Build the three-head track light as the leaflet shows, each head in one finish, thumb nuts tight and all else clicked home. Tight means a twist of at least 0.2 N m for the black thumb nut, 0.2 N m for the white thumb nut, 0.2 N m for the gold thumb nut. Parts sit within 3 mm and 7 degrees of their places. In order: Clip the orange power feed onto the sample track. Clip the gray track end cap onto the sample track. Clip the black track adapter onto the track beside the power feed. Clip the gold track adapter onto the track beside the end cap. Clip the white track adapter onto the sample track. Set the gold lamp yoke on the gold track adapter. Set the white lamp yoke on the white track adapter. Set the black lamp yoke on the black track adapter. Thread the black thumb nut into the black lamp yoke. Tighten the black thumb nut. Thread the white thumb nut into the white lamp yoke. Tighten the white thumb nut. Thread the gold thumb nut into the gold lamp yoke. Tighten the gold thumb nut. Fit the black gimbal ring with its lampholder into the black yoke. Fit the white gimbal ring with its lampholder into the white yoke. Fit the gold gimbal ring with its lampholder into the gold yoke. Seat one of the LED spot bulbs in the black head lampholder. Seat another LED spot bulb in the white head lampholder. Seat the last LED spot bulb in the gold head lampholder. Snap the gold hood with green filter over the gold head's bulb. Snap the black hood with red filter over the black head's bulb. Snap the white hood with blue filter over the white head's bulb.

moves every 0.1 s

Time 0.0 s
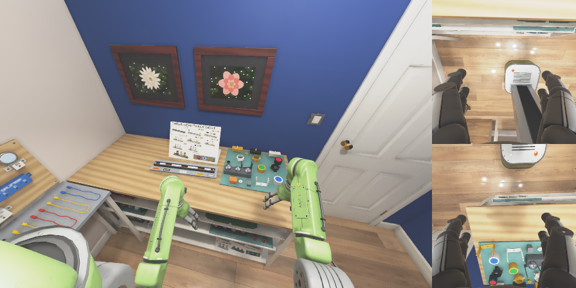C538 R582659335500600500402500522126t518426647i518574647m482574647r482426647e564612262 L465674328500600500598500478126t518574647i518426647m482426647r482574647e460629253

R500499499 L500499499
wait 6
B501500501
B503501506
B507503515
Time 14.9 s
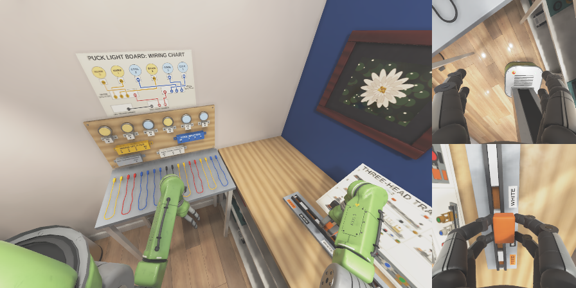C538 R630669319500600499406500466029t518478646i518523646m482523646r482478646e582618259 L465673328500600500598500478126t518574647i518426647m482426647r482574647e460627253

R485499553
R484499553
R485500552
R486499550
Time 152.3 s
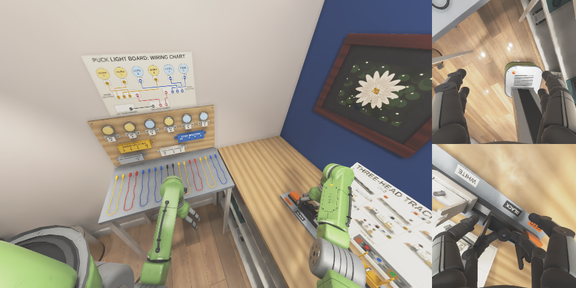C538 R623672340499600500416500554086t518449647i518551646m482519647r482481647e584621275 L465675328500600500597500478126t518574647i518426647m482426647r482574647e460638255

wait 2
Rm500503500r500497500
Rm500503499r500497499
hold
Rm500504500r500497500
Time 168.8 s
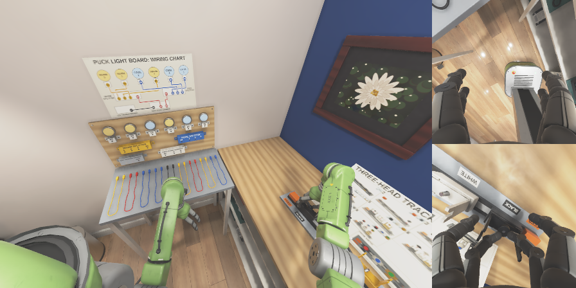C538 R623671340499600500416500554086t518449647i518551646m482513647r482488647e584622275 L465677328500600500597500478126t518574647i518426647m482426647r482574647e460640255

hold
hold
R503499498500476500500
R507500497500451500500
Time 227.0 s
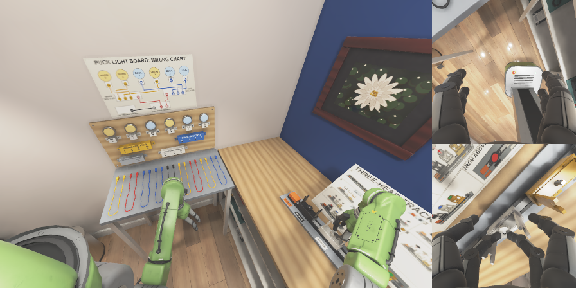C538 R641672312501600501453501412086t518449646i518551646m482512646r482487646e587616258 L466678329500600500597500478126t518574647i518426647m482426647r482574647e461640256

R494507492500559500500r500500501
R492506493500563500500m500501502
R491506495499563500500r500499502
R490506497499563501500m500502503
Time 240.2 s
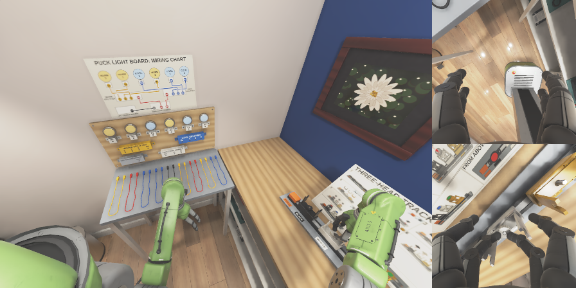C538 R641673312500600501453501412086t518449646i518551646m482512645r482486647e587618258 L466678329500600500597500478126t518574647i518426647m482426647r482574647e461641256

R494506492500559500500m500502502
R492506493500563500500m500502503r500502499
R490506495499563500500m500500503
R489506497499563500500
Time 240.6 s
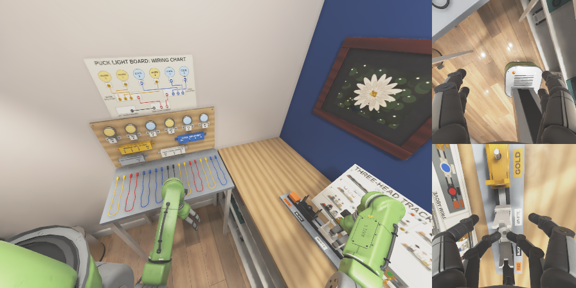C538 R638673310501600501402501481086t518449646i518551646m482511646r482486647e584623256 L466678329500600500597500478126t518574647i518426647m482426647r482574647e461641257

R490506499499563500500m500501503
R491505501499560500500m500503503r500504499
R494501502499543501500m500505503r500505498
R497497501499521501500m500508503r500507498
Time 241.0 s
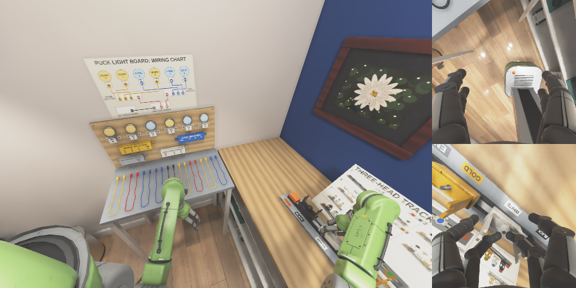C538 R635672310500600500413500549086t518449646i518551646m482511647r482489646e583627256 L466678329500600500597500478126t518574647i518426647m482426647r482574647e461641256

R502497499499487500500m500510502r500503499
R506498497500458500500m500510500r500499501
R507498496500443500500m500500498r500497501
R508498498500439500500m500495498r500497501
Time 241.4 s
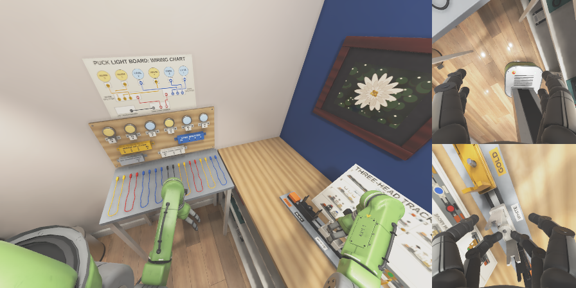C538 R637672309500600500400500491086t518449646i518551646m482519648r482489646e583624255 L465678328500600500597500478126t518574647i518426647m482426647r482574647e460640256

R508499501500439500500
R508499504501439500500m500496499
R506499506501439499500
R505500506500442499500m500498500r500499500
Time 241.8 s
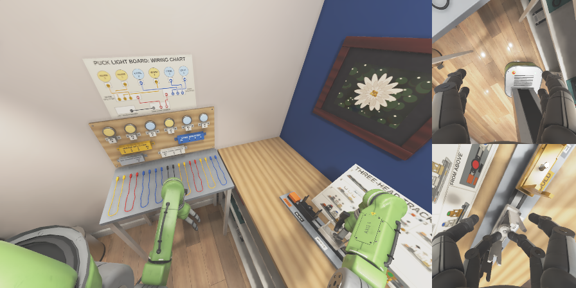C538 R640672311500600500444500417086t518449646i518551646m482514647r482488646e585620257 L465678329500600500597500478126t518574647i518426647m482426647r482574647e460641256

R502504504500458499500
R500508501501480500500
R497507497501514500500
R495506493500544500500
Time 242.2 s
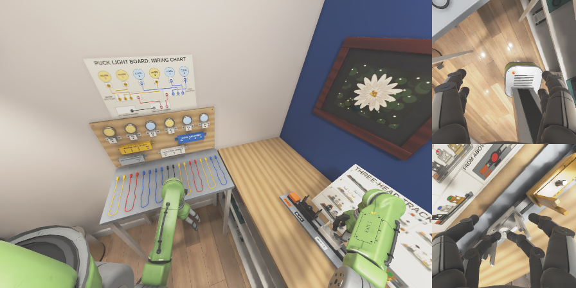C538 R641673312500600501452501412086t518449646i518551646m482512646r482486647e587619258 L466678329500600500597500478126t518574647i518426647m482426647r482574647e461641256

R493506492500559500500m500501502
R492506494500563500500m500503503r500502500
R491506496499563500500
R490506497499563501500r500501500
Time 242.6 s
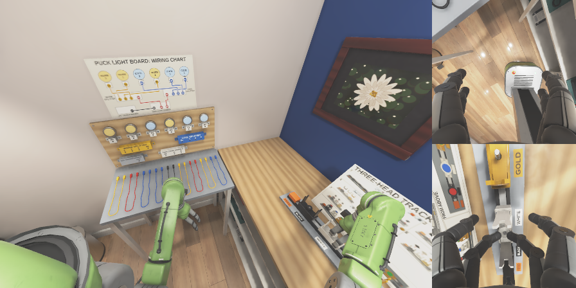C538 R638673310501600501402501481086t518449646i518551646m482512646r482487647e584624257 L466678329500600500597500478126t518574647i518426647m482426647r482574647e461641257

R489506500499563501500m500503503
R490505501499559500500
R493501502499543500500m500505504r500502499
R496497501499526501500m500507503r500503498
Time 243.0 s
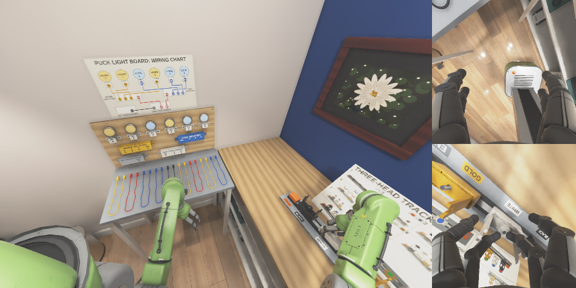C538 R635672310501600500413501549086t518449646i518551646m482511647r482487647e582627256 L466678329500600500597500478126t518574647i518426647m482426647r482574647e460641256

R498497500500512501500m500509503r500504498
R499498499m500509501r500501500
Rm500500499r500499501
Rm500495498
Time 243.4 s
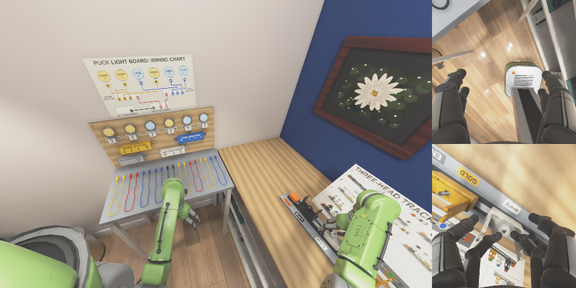C538 R634672309500600500416500555086t518449646i518551646m482518649r482488646e582627255 L465678328500600500597500478126t518574647i518426647m482426647r482574647e460640256

Rm500494498
Rr500499500
R501499499500487500500
R505500498500464500500
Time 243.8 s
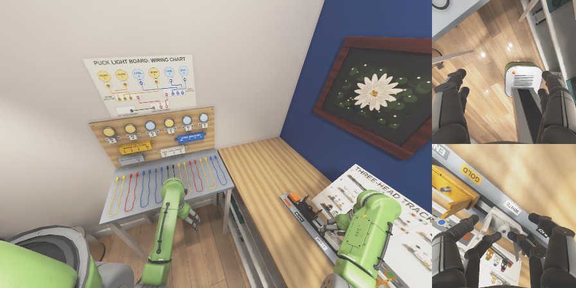C538 R635672309500600500410500543086t518449646i518551646m482514647r482487646e582627256 L465678329500600500597500478126t518574647i518426647m482426647r482574647e460641256

R508500497500446499500
R509499498500440499500
R508498500500439500500
R508498503500439500500
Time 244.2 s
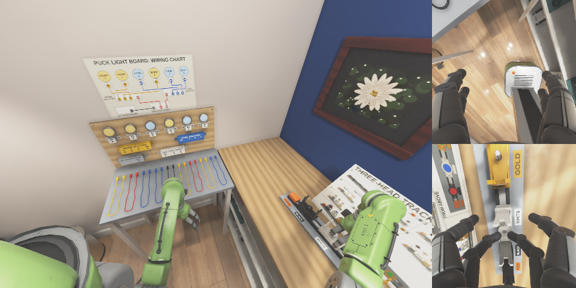C538 R639672309500600500409500459086t518449646i518551646m482514647r482487646e584623256 L465678329500600500597500478126t518574647i518426647m482426647r482574647e460641256

R507499505500438500500
R505500506501439499500
R504502505501450499500
R501507503500467500500
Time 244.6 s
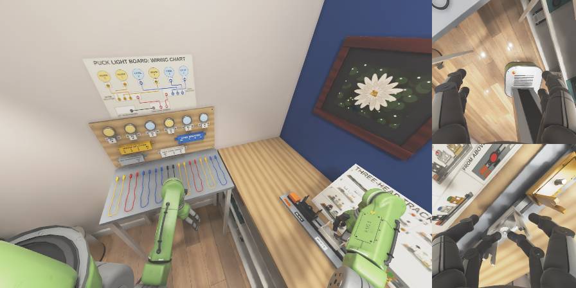C538 R641672312500600500465500407086t518449646i518551646m482513647r482487646e586619258 L465678329500600500597500478126t518574647i518426647m482426647r482574647e460641256

R499507499500497500500
R497506494500531500500
R494506492500553500500r500501500
R492506493500561500500m500502502r500502500
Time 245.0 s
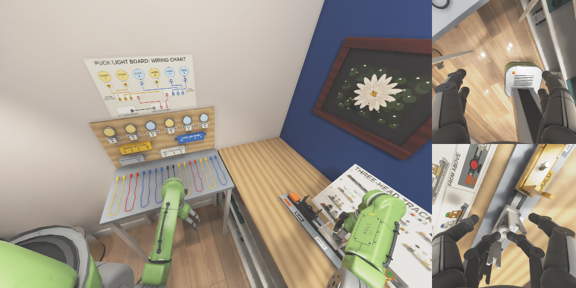C538 R640673310500600501427501432086t518449646i518551646m482512645r482486647e586621258 L466678329500600500597500478126t518574647i518426647m482426647r482574647e460641256

R491506495500563500500m500502503r500503500
R490506496499563500500r500504500
R489506498499563500500m500501503
R489506501499563500500r500504498
